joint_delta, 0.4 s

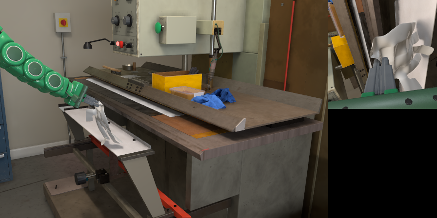R joints -21 10 -19 29 31 -7 -73, 754 297 969, 86 10 -50, -50 -5 -87, 2. Camera 306 -976 1295, 51 82 -25, 85 -52 1

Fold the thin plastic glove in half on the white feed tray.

R464498507515504488512503
